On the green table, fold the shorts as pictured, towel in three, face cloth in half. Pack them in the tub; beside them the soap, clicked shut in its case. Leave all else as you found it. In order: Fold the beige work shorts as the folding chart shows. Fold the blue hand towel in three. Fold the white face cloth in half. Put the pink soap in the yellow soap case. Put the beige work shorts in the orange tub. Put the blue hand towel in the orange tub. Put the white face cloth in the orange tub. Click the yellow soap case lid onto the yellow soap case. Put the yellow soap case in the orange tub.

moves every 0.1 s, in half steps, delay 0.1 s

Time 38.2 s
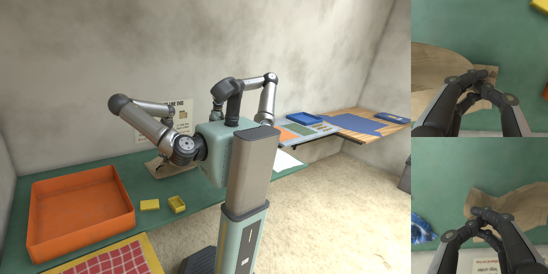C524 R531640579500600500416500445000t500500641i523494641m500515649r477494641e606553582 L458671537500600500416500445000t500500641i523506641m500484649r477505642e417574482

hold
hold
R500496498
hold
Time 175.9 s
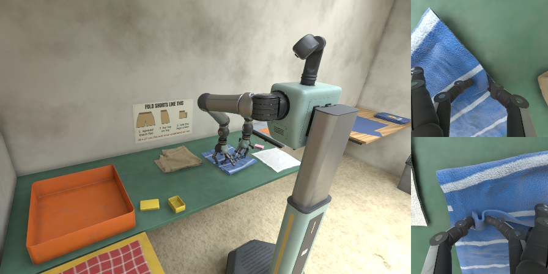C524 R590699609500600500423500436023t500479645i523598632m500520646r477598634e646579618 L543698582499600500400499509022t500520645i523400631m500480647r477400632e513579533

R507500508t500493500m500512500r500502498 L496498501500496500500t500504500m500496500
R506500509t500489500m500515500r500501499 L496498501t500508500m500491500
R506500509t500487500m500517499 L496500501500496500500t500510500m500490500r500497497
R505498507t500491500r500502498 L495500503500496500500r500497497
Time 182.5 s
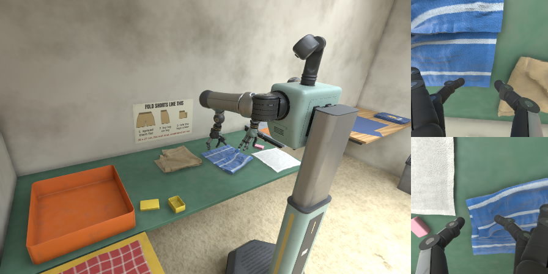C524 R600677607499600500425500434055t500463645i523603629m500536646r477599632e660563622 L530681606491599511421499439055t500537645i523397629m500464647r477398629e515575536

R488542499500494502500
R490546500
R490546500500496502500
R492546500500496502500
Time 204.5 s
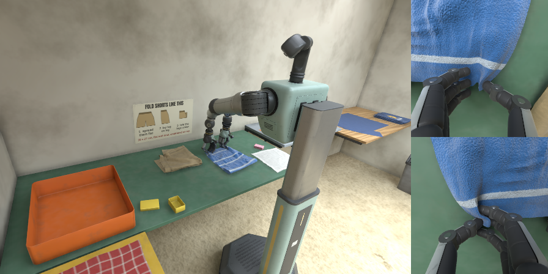C524 R556702653498600499423498437001t500498641i523506644m500517647r477499642e608592610 L523701626502600502423503437018t500513639i523475645m500478645r477479645e529592560

Lt500509504i500501501m500498502r500497502
Lt500513504i500497501m500495502r500494502
Lt500513503i500497501m500494501r500494501
Lt500512503i500497501m500494501
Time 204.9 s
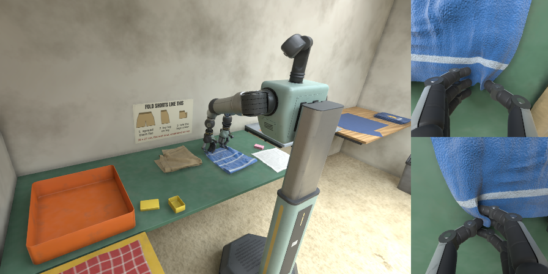C524 R556702653498600499422498437001t500498641i523506644m500517647r477499642e608592610 L523701626502600502423503436023t500519643i523475646m500478646r477477646e529592560

Lt500511502i500497501m500494501
Lt500510502m500495501r500499500
L501506494t500509502m500495501
Lt500502501i500499500m500499500
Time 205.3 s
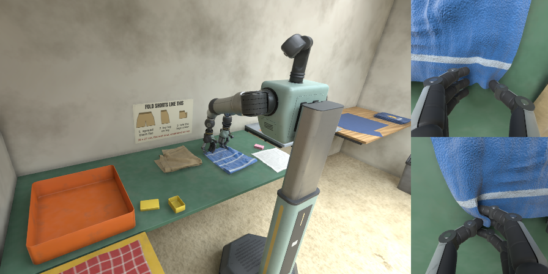C524 R556702653498600499422498437001t500498641i523506644m500517647r477499642e608592610 L522701626502600502423503436036t500527644i523473646m500473646r477473646e529592560

L503506495t500494499i500503500m500503500r500502500
Lt500486497i500507499m500508499r500506499
Lt500478493i500512498m500512498r500510498
Lt500478492i500513497m500512497r500511497
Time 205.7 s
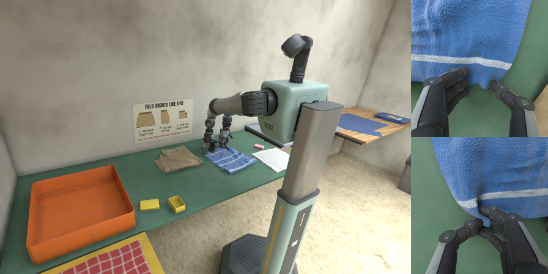C524 R556702653498600499422498437001t500498641i523506644m500517647r477499642e608592610 L523701626502600502423503437034t500525644i523474646m500474646r477475646e530592560

Lt500484494i500512497m500511497r500510498
Ri500493497 Lt500495499i500509498m500506499r500505499
L497502493t500503503i500506500m500502501r500501501
L497502493t500506505i500504501
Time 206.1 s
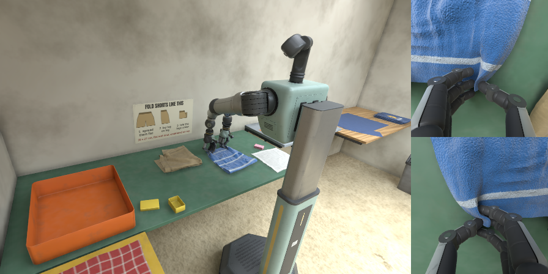C524 R556702653498600499422497437001t500498641i523506644m500517647r477499642e608592610 L523701626502600502423503437004t500506638i523481645m500485644r477486644e530592560

Rm500483494 Lt500506504i500504500r500499502
L499504494t500505503m500500501r500499501
L499504494t500500501i500506499m500502500r500502500
Lt500498500
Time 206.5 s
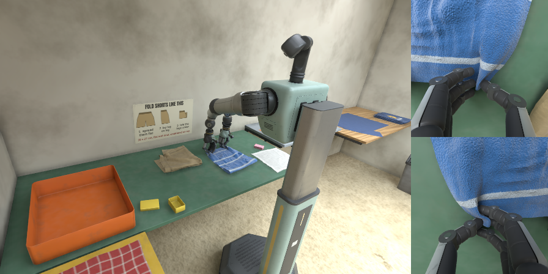C524 R556702653498600499422498437001t500498641i523507644m500517647r477499642e608592610 L523701627503600502423503436008t500511642i523482646m500485645r477485645e530592561

L499504494t500496499i500507499m500503500r500504500
Lt500489495i500511497m500507498r500507498
Lt500488495i500512497m500508498r500507498
L497504493t500487494i500512496m500509497r500507497
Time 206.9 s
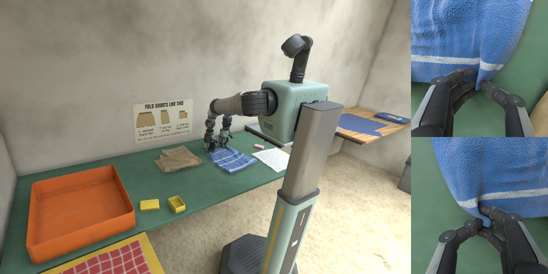C524 R556702653498600499422498437001t500498641i523507644m500517647r477499642e608592610 L524701627503600502423503436004t500509641i523484646m500487645r477488645e531592561

Lt500487494i500510497m500510497r500506498
L499502494i500508498m500511497r500505499
L501502494t500488494m500512497
Lt500487493i500505498m500513496
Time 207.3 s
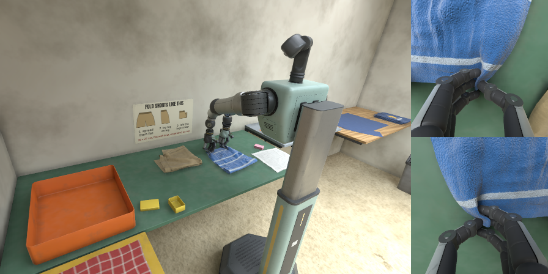C524 R556702653498600499422498437001t500498641i523506644m500517647r477499642e608592610 L523701627502600502423503437001t500505640i523494643m500486645r477496642e531592561

Li500505498m500514496r500502500
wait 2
R509494494 L504494493t500486493
R512482490 L506482491500500502500r500501500
R513470488502500500500 L507470487499500504500i500505498m500515495
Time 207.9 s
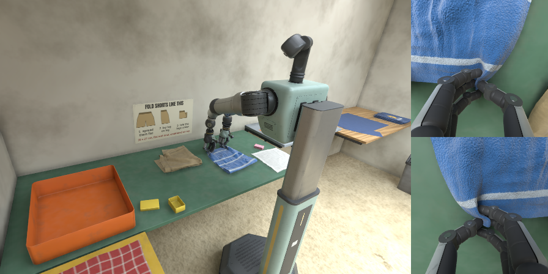C524 R556702653498600499422498437001t500498641i523506644m500517647r477499642e609591611 L524701627502600502423503437001t500504641i523496643m500486646r477498642e530592560

R511460486504500501500 L511460486501500504500r500502500
R516456483506500501500m500482494 L512456480503500505500t500486492r500502499
R517456479505500503500 L515456479503500505500m500517494
R519456479503500503500 L517456477503500505500i500505498e468470487
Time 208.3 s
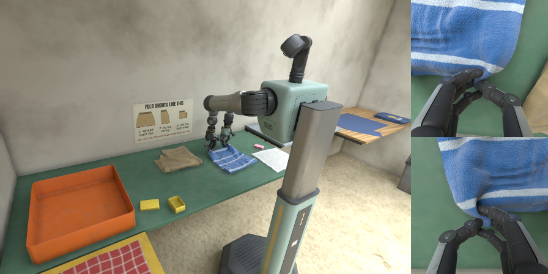C524 R559695651497600502422499437001t500498641i523504644m500517647r477499642e619583621 L525694624499600503423501436000t500503641i523497643m500485647r477500642e520586557

R519458478503500503500r500499500 L520458476503500505500i500505499e470470485
R522460474503500503500 L520460474503500505500e473476484
R525462471505500503500 L523462470503500503500e476482487
R525464471505500503500t500514492e541486519 L523464468503500503500e478482487
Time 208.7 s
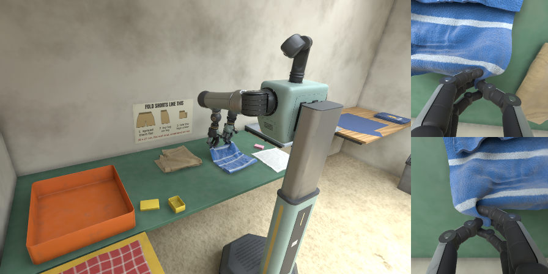C524 R563686646495600505422499437001t500498641i523504644m500517647r477498642e629575628 L529685620495600506423500436000t500503641i523498643m500486647r477501641e512580553

R525470469503500503500 L525468469503500505500
R525474471503500503500 L525474471503500505500
R522476472503500503500i500494498 L522478472503500503500
R522482474503500503500 L520482474503500503500
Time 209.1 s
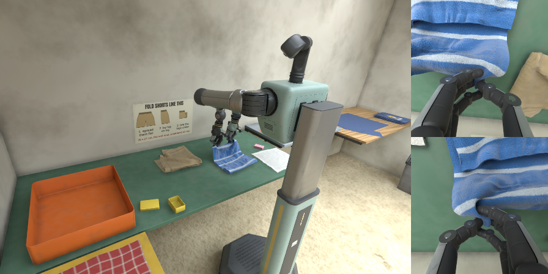C524 R568679640492599509422499437001t500498641i523504644m500517647r477498642e639572632 L535678613492599508423499436000t500503641i523498644m500486647r477501641e507576550

R517486477 L517484477
R511492486502500500500t500515491 L511490486
hold
hold
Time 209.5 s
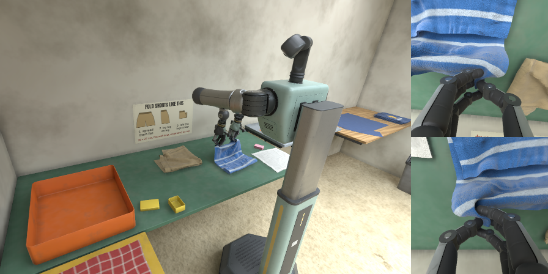C524 R571676636491599511422500437001t500498641i523504644m500517647r477498642e643570634 L538675609491599510423499436000t500503641i523498644m500486647r477501641e505575548

hold
Rm500481494
hold
hold
R498498498r500499500
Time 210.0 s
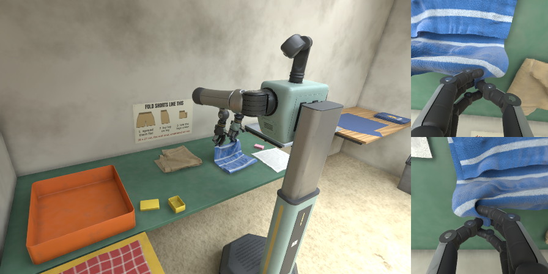C524 R571676636491599511422500437000t500498641i523504644m500516648r477498642e643571634 L538675609491599510423499436000t500503641i523498644m500486647r477501641e505575548

Ri500494497
Rm500481493 Lt500485492
hold
Lr500501500
Lt500485491i500505498m500518494 B496500500
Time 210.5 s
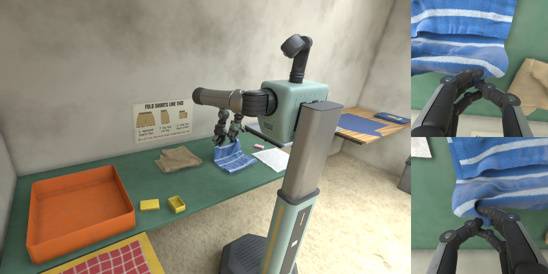C524 R571676636491599511422500437000t500498641i523504644m500516648r477497642e643571634 L538675609491599510423499436000t500503642i523498644m500485647r477501641e505575548

B484498500
Lr500501500 B468496500
Li500506497m500519493 B456495500
B451495500
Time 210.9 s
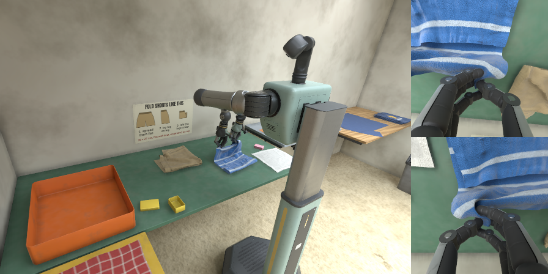C524 R576677630491599510422500437000t500498641i523504644m500516648r477497642e647570629 L543676603492599509423499436000t500503642i523498644m500485647r477502641e509575543

R506494493 L504494493502500502500 B455495500
B467496500
B484498500
hold
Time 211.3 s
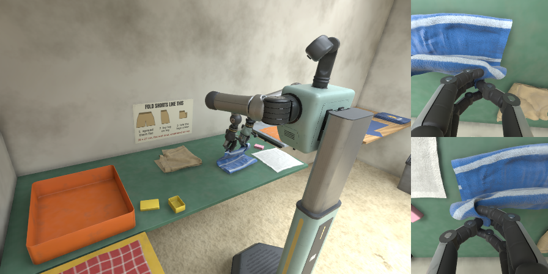C524 R589675613490599512422500437000t500498641i523504644m500516648r477497642e659571614 L556674587490599511423499436000t500503642i523498644m500485647r477502641e521575528

hold
hold
hold
hold
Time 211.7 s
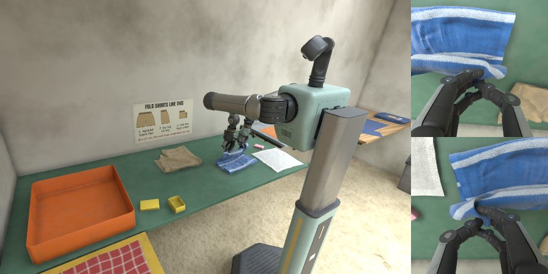C524 R587677616491599510422500437000t500498641i523504644m500516648r477497642e659571613 L553676590491599510423499436000t500503642i523498644m500485647r477502641e522575528

hold
hold
hold
hold
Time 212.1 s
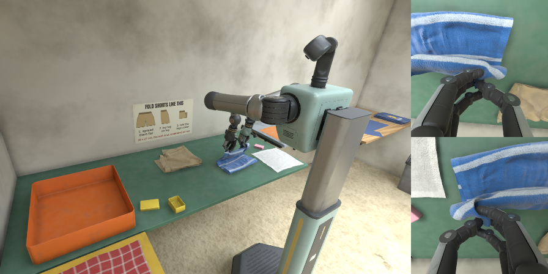C524 R588676615491599511422500437000t500498641i523504644m500516648r477497642e659571613 L555675588491599510423499436000t500503642i523498644m500485647r477502641e522575528

hold
hold
hold
hold
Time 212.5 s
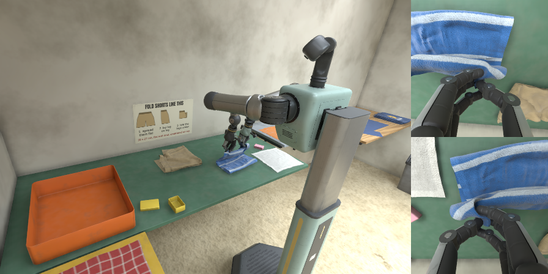C524 R588676615491599511422500437000t500498641i523504644m500516648r477497642e659571613 L555675589491599510423499436000t500503642i523498644m500485647r477502641e522575528

hold
hold
hold
R506502491503500503500 L506502491503500503500
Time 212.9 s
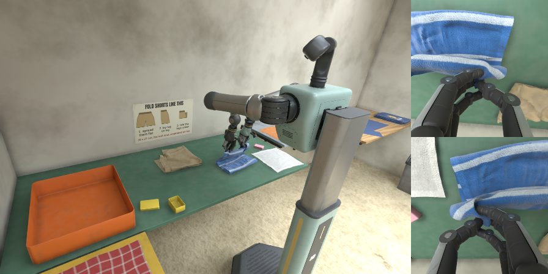C524 R588676615491599511422500437000t500498641i523504644m500516648r477497642e659571613 L554675589491599510423499436000t500503642i523498644m500485647r477502641e522575528

R514504484507498504500 L514504483507500504500
R519508478507498506500 L517508477509500504500
R522510476509500508500 L520510476511500506500
R522514476510500508500 L520514476510500508500
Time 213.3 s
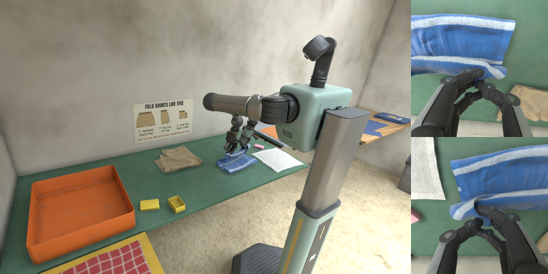C524 R590678612487598515423500436000t500498641i523504644m500516648r477497642e662571614 L557677586488598515423500436000t500503642i523498644m500485647r477502641e521576526

R522518474512500509500 L522518474510500510500
R522520472512500509500 L522520472512502511500
R524522472510500508500 L524520472512502509500
R522524472510500508500 L522524472510500508500
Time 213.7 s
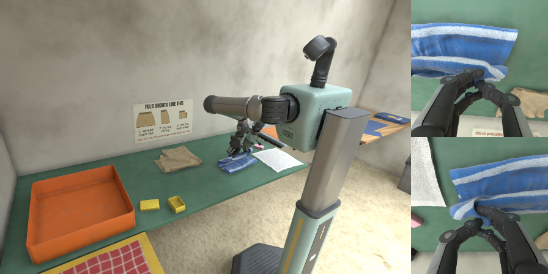C524 R595682607481595524423500437000t500498641i523504644m500516648r477497642e667575615 L561681581481595524422500437000t500503642i523499643m500485647r477502641e521579526

R520526474512500509500 L522526472510500508500
R520526476510500508500 L522526474510500508500
R519526478509500508500e513520499 L519526478510500508500i500505498
R516526481509500508500e509518498 L517524479509500508500e518520510
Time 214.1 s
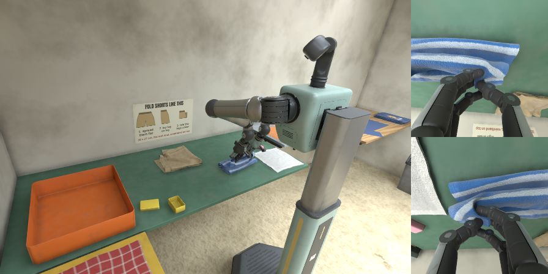C524 R599688602475592531423500437000t500498641i523503644m500516648r477497642e671580614 L566687576475592531423500437000t500503642i523499643m500485647r477502641e524585527

R514524481509500508500 L514522481507500506500e519518508
R512520484507500506500 L512520484507500506500
R509516488505500503500 L511518486505500503500
R506510491 L506510491
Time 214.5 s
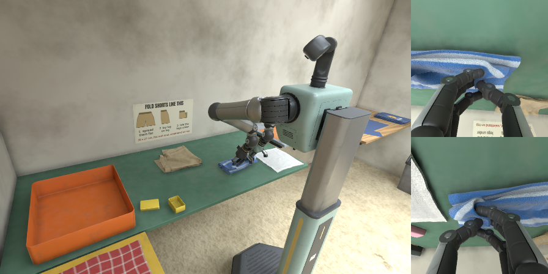C524 R602693599471589536422500437000t500498641i523503644m500516648r477497642e673584613 L569692572471589536423500437000t500503642i523499644m500485647r477502641e528589529

hold
hold
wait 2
R495486503502500502500 L495486503502500502500
R490474510 L492474509
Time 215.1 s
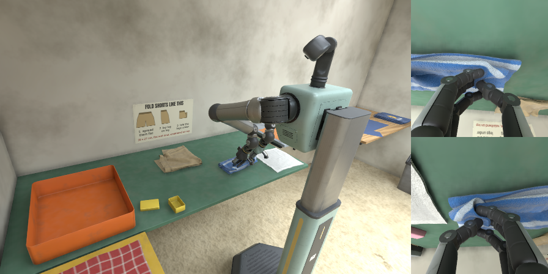C524 R602694598471588536423500437000t500498641i523503644m500516648r477497642e673586613 L569693572471588536423500437000t500503642i523499644m500485647r477502641e529591529

R486466516503500503500 L489466512503500503500
R486462516 L484464515503500503500
R484460517503500503500 L482460519503500503500
R481458521505500503500 L482458519505500505500e494468507
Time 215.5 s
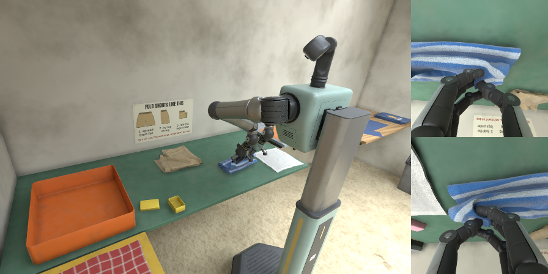C524 R600688601469587538423500437000t500498641i523503643m500516648r477497642e674582614 L567687575469587538423500437000t500503642i523499644m500485647r477502641e528587529

R481456522507500504500e493472505 L481456522505500505500e499454514
R478454524507500504500 L480456524505500505500e501444516
R478456526507500506500 L476456526507500506500e500454508
R476458528507500506500 L476458528507500506500e494468501
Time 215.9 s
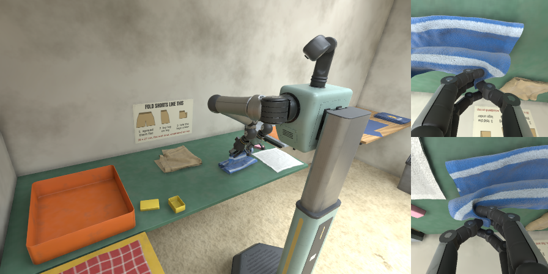C524 R595678607466585541423500437000t500498641i523503643m500516648r477497642e673577615 L562677580466585541423500437000t500503642i523499644m500485647r477502641e527578532

R473460529507500506500 L475462529507500506500e492474498
R473464529507500506500 L473466529507500506500
R473470529509500506500 L471470529509500508500
R473474531509500506500 L473476529509500508500
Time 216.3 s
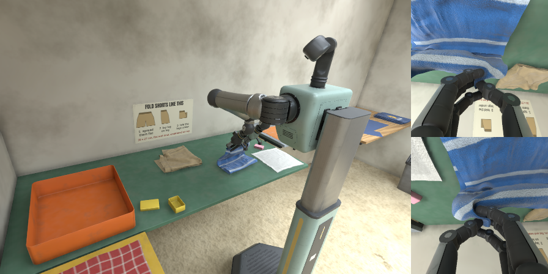C524 R589670614463581545423500437000t500498641i523503643m500516648r477497642e674573616 L557669587463581546422500437000t500503642i523499643m500485647r477502641e526571532

R475484531509500508500 L473484529509500508500
R475490529509500508500 L473490531509500506500
R476500528509500506500e489500502 L478498528509500506500
R476504526509500506500e486500499 L478504526509500508500e497516497
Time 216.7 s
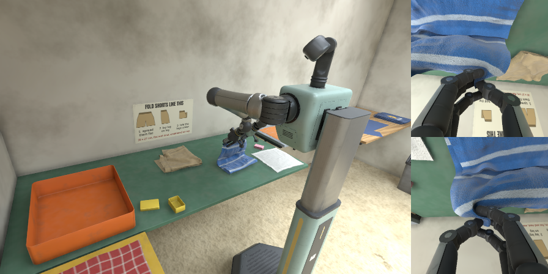C524 R584667621459576550422500437000t500498641i523503643m500516648r477497642e673572616 L551666594459576550423500437000t500503642i523499643m500485648r477502641e525570531

R478510524509500506500 L478512524507500508500e500518498
R481516522507500506500 L479516522507500506500r500501500
R483518521507498506500 L484518519507500504500
R484520519507498506500 L486520517507500504500t500484491
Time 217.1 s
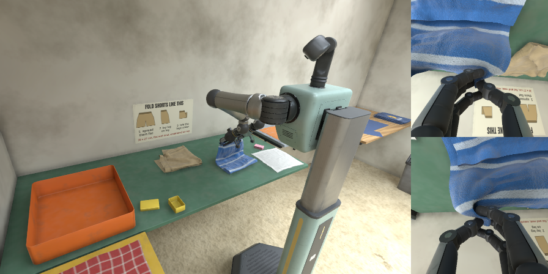C524 R578669627456571555422500437000t500498641i523503643m500516648r477497642e670573615 L546668600455571554423499437000t500503642i523499643m500485648r477502641e525573531

R486522516505500505500 L487522514505500505500
R490520510505500505500 L489520512505500505500
R495512505 L495512505
Li500505498m500520493
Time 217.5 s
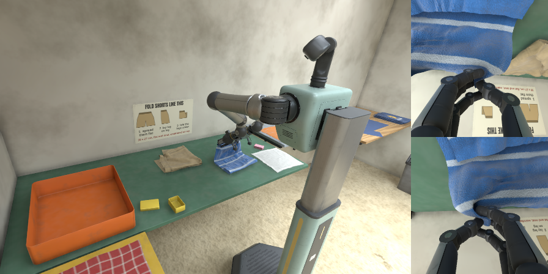C524 R575674631453567557423500436000t500499641i523503643m500516648r477497642e668576614 L542673604453567557423499436000t500503642i523499644m500485648r477503641e526575531

L498498498
hold
Lt500484490i500506497r500501500
hold
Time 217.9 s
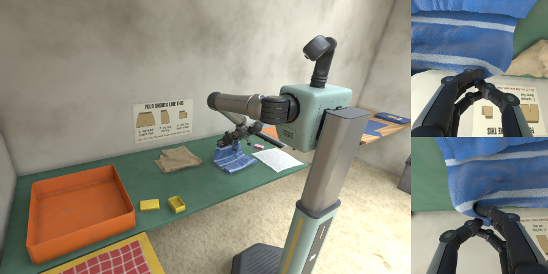C524 R575674631453567557423500436000t500499641i523503643m500516648r477497642e668576614 L542673605453567557423500437000t500503642i523499644m500485648r477503641e526576531

L503498497
R506496491503500503500 L506496489503500503500
R512494482507500506500 L514494483507500506500
R517494477509500506500 L519492478509500506500
R520494476510500508500e514510501 L520494476510500508500
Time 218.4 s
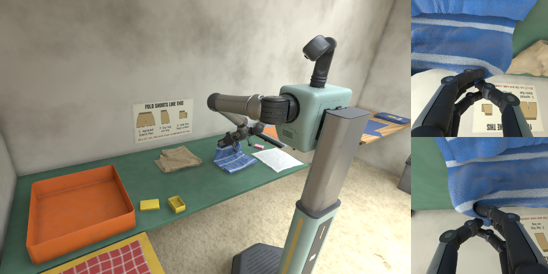C524 R576674629451564559423500436000t500499641i523503643m500516648r477497642e668576615 L544673603451564560423500437000t500503642i523499644m500485648r477504641e526577531

R520496472512500511500e515516499 L520496472512500511500e513532505
R523498470512500511500e498512498 L525496471512500511500e514544501
R525500471514500511500e476502497 L527498471514500509500e508564483
R524502466514500511500e459504493 L527502469514500509500e501584465
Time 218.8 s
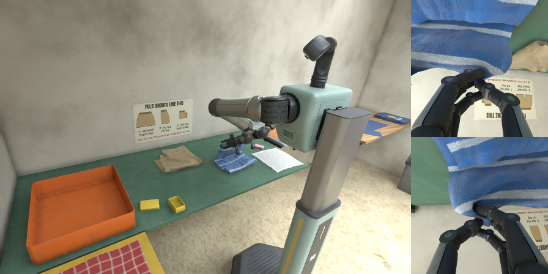C524 R581673624447555564423500436000t500499641i523503643m500516648r477497642e670578614 L548672597447555565423500437000t500503642i523500643m500486648r477504641e528584531

R519504469512500509500e472530490 L523504468512500511500e501584459
R516506471510500508500e499568485 L521506470510500510500e503566466
R520508474510500510500e513594476 L522506472512500509500e505546475
R528510473512500511500e507600469 L527508471512500509500e510534484
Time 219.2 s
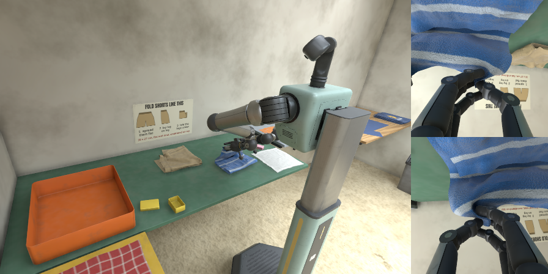C524 R585674617444546568423500436000t500499641i523502643m500516648r477497642e666584613 L553674591443546569423500437000t500503642i523500643m500486648r477504641e528602522

R527514469514500513500e513604460 L527514469512500511500e514528493
R521520468514500513500e552620448 L523518468512500511500
R522520472514502511500e587622437 L523520470512500509500
R527518477512502509500e583598436 L522520472510500508500
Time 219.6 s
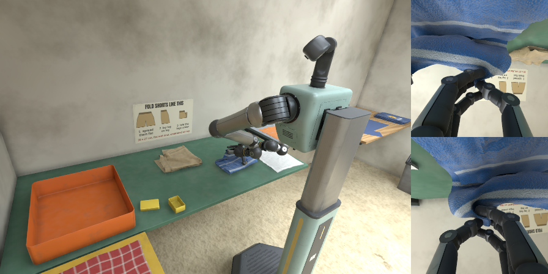C524 R590678611440536571423499436000t500499641i523502643m500516648r477497642e672607604 L558677585440535572423500437000t500503642i523500643m500486648r477504641e531610519

R525520479512500509500e561572444 L520520476509500508500i500505498
R519522479510500508500e543556450 L519522478507500506500
R514520481507500506500e532544456 L514520481507500506500
R512518482507500506500e522532464 L512518482505500503500
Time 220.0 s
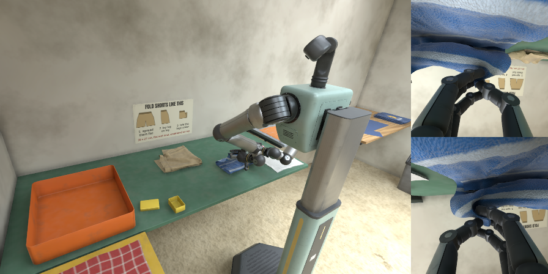C524 R595683607439528574423500436000t500499641i523502643m500516648r477497642e686624592 L562682580439527574423500437000t500503642i523500643m500486648r477504641e536615519

R511514488e514522474 L509514486503500503500
R506506493e507512487
hold
hold
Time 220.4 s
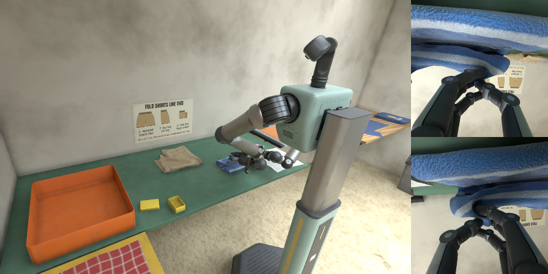C524 R597685605438524575423500436000t500499641i523502643m500516648r477497642e690629586 L564684578438524575423500437000t500503642i523500644m500486648r477504641e539618519

hold
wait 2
L499500496
hold
hold
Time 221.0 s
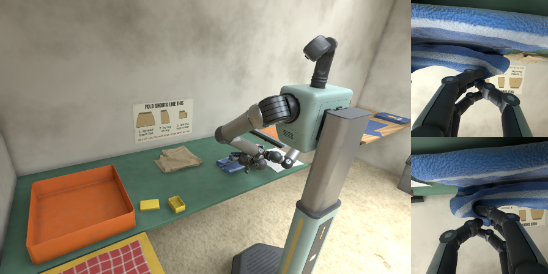C524 R597685605438525575423500436000t500499641i523502643m500516648r477497642e690629586 L564684578439524575423500437000t500503642i523500644m500486648r477504641e539618519

hold
R498500500t500514492i500496499m500482493 L498500502t500485491r500499500
R495500503t500506496i500500501m500486495r500505502e503504495 L495500503t500492496i500499500m500514495r500495502
Rt500495502i500505503m500491498r500510505 Lt500504501i500493502m500507497r500489504
Rt500489504i500508503m500494499r500513505 L500498500t500509503i500490503m500504499r500487505
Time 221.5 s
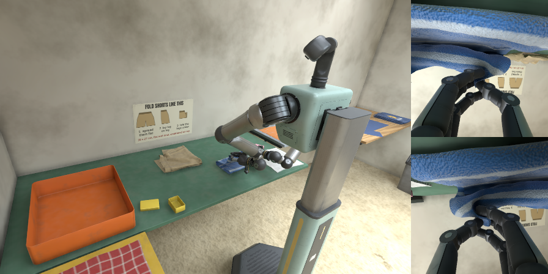C524 R596685605438525575423500436000t500499641i523503644m500516648r477498642e690629586 L563684579438524575423500437000t500503642i523500644m500486648r477503642e539617519

R500498498t500489503i500508502m500493498 Lt500510503i500490503m500504498
Rt500490503i500506502m500493498 Lt500510503i500493502m500505498r500494502
Rt500493502i500502501 Li500497501
Rt500495501m500496498 Lt500502500m500501499
